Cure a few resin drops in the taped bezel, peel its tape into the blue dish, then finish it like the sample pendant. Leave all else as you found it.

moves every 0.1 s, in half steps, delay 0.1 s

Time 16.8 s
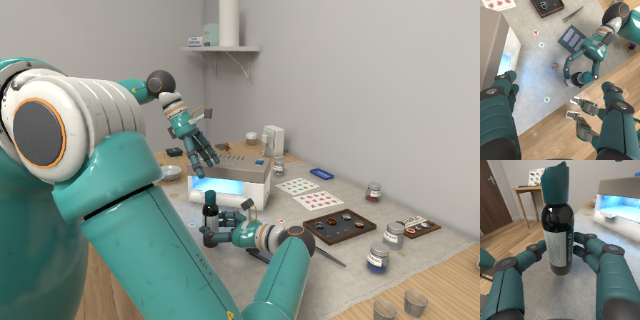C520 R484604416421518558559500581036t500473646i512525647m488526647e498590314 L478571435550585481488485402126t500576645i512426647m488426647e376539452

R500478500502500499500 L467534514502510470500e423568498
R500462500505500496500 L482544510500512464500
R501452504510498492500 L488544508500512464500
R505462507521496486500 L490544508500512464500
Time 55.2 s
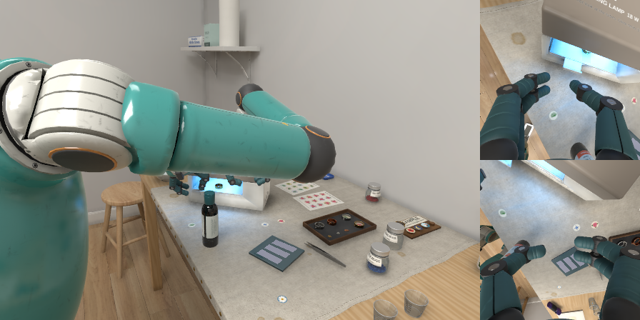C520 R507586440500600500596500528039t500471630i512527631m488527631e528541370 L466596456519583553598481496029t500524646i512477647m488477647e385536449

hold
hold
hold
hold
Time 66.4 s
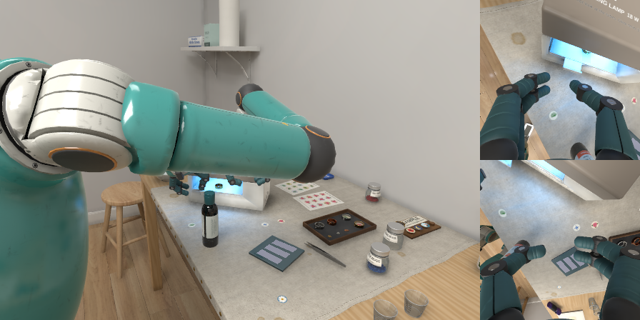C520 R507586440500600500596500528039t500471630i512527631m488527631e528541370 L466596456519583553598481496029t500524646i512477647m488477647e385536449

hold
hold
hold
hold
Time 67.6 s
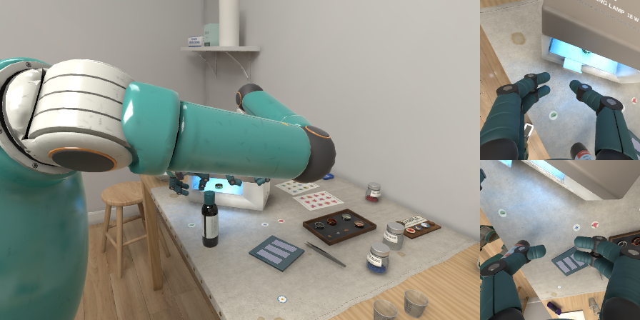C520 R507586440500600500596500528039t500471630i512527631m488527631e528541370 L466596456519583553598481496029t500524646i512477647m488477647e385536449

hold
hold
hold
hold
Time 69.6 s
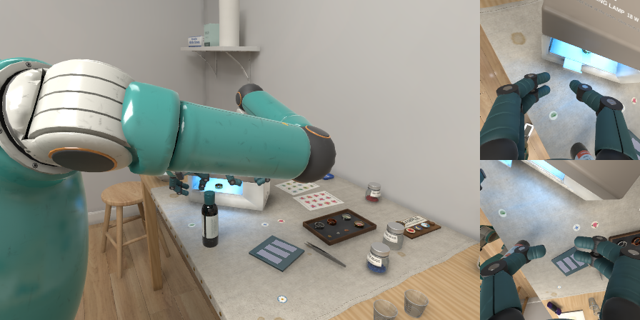C520 R507586440500600500596500528039t500471630i512527631m488527631e528541370 L466596456519583553598481496029t500524646i512477647m488477647e385536449

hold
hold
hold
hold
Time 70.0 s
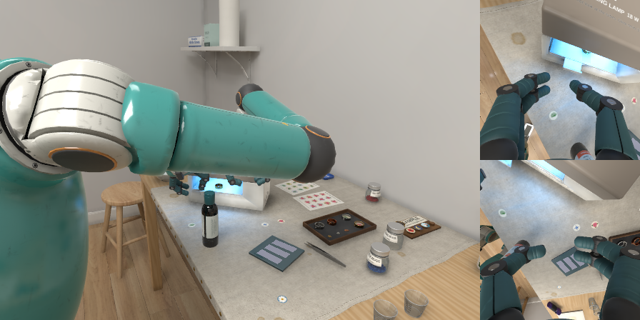C520 R507586440500600500596500528039t500471630i512527631m488527631e528541370 L466596456519583553598481496029t500524646i512477647m488477647e385536449

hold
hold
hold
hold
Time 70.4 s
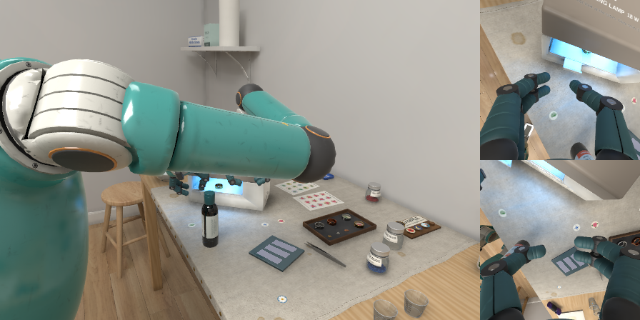C520 R507586440500600500596500528039t500471630i512527631m488527631e528541370 L466596456519583553598481496029t500524646i512477647m488477647e385536449

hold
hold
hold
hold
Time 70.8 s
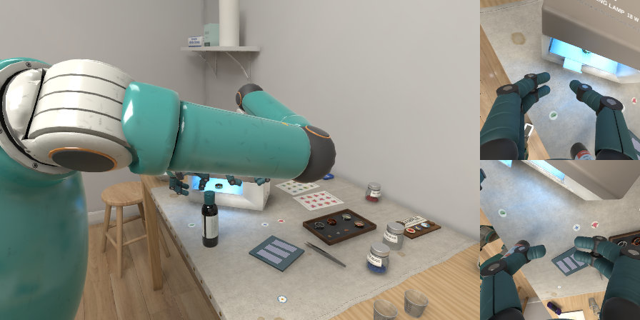C520 R507586440500600500596500528039t500471630i512527631m488527631e528541370 L466596456519583553598481496029t500524646i512477647m488477647e385536449

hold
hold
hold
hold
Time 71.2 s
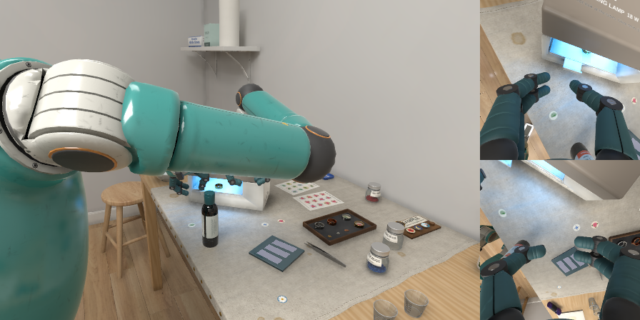C520 R507586440500600500596500528039t500471630i512527631m488527631e528541370 L466596456519583553598481496029t500524646i512477647m488477647e385536449

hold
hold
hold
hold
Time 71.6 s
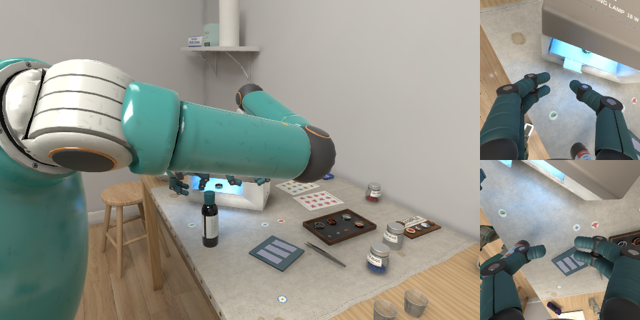C520 R507586440500600500596500528039t500471630i512527631m488527631e528541370 L466596456519583553598481496029t500524646i512477647m488477647e385536449

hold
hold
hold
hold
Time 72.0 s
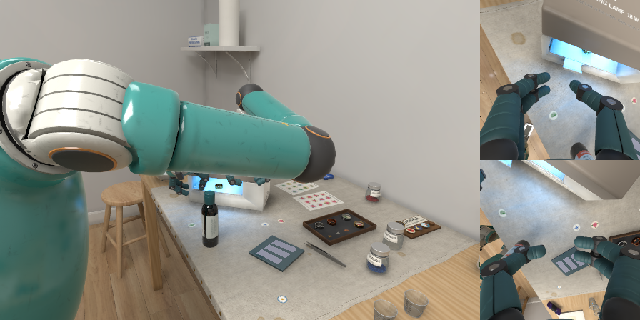C520 R507586440500600500596500528039t500471630i512527631m488527631e528541370 L466596456519583553598481496029t500524646i512477647m488477647e385536449

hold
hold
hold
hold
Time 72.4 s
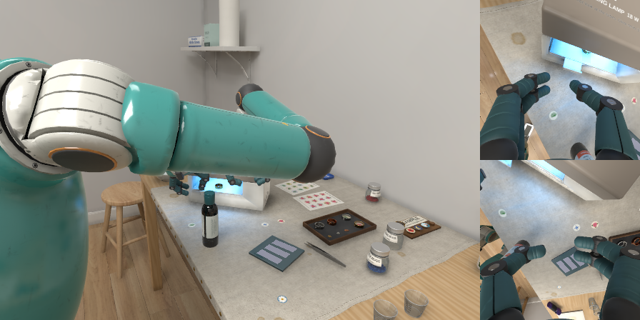C520 R507586440500600500596500528039t500471630i512527631m488527631e528541370 L466596456519583553598481496029t500524646i512477647m488477647e385536449

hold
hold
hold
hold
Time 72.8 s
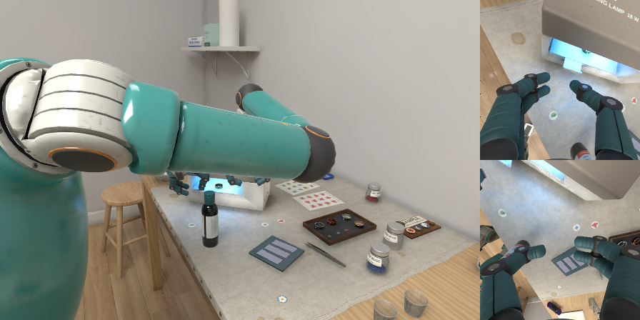C520 R507586440500600500596500528039t500471630i512527631m488527631e528541370 L466596456519583553598481496029t500524646i512477647m488477647e385536449

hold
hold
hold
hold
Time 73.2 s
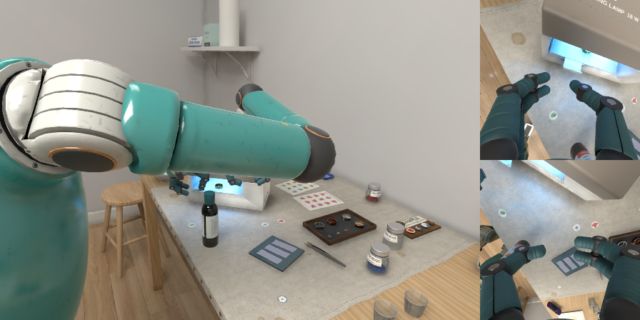C520 R507586440500600500596500528039t500471630i512527631m488527631e528541370 L466596456519583553598481496029t500524646i512477647m488477647e385536449

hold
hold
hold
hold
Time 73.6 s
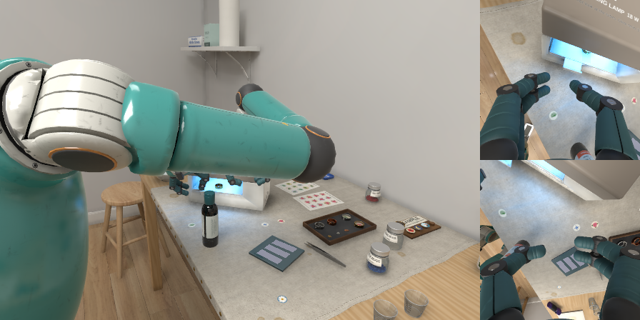C520 R507586440500600500596500528039t500471630i512527631m488527631e528541370 L466596456519583553598481496029t500524646i512477647m488477647e385536449

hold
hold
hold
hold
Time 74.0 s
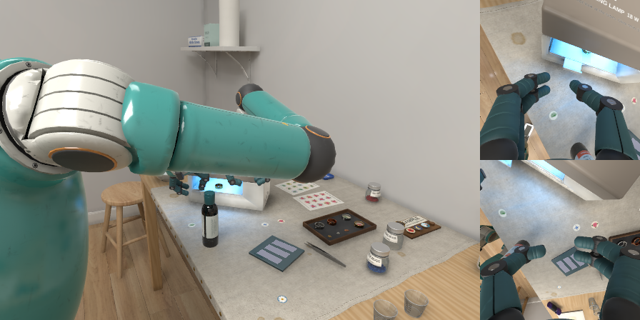C520 R507586440500600500596500528039t500471630i512527631m488527631e528541370 L466596456519583553598481496029t500524646i512477647m488477647e385536449

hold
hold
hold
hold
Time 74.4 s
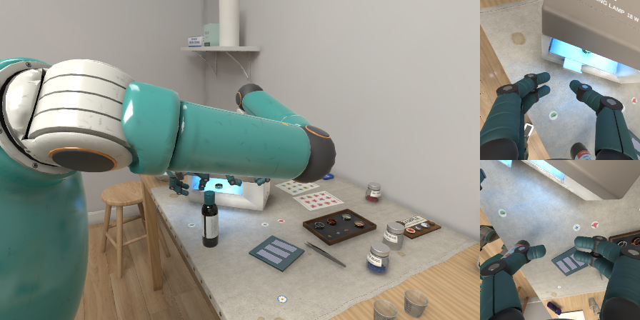C520 R507586440500600500596500528039t500471630i512527631m488527631e528541370 L466596456519583553598481496029t500524646i512477647m488477647e385536449

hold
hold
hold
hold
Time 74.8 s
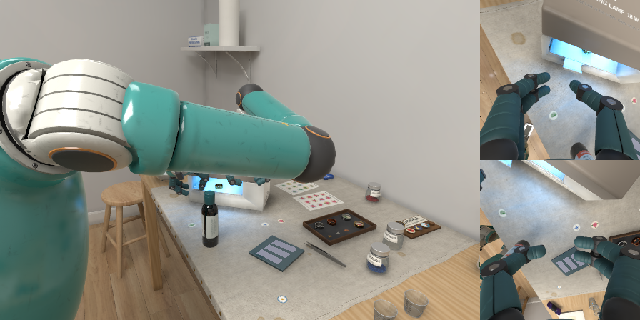C520 R507586440500600500596500528039t500471630i512527631m488527631e528541370 L466596456519583553598481496029t500524646i512477647m488477647e385536449

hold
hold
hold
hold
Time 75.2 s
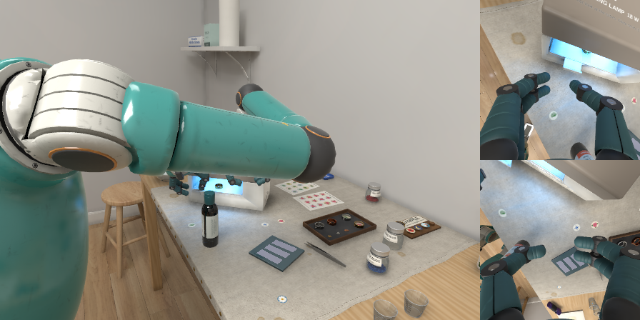C520 R507586440500600500596500528039t500471630i512527631m488527631e528541370 L466596456519583553598481496029t500524646i512477647m488477647e385536449

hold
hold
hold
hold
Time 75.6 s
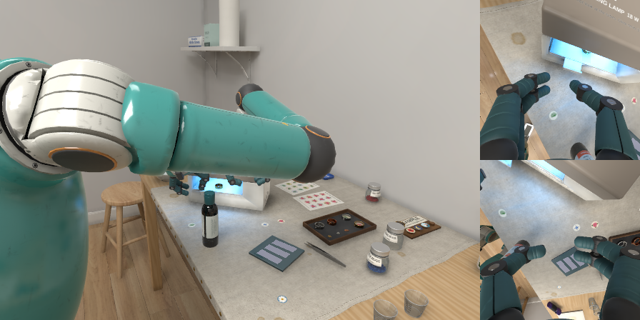C520 R507586440500600500596500528039t500471630i512527631m488527631e528541370 L466596456519583553598481496029t500524646i512477647m488477647e385536449

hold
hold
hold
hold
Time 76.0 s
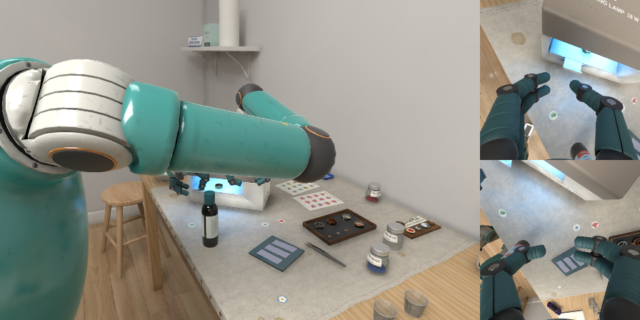C520 R507586440500600500596500528039t500471630i512527631m488527631e528541370 L466596456519583553598481496029t500524646i512477647m488477647e385536449

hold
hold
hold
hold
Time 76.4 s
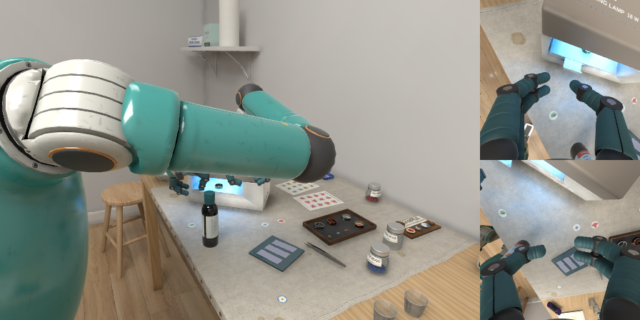C520 R507586440500600500596500528039t500471630i512527631m488527631e528541370 L466596456519583553598481496029t500524646i512477647m488477647e385536449

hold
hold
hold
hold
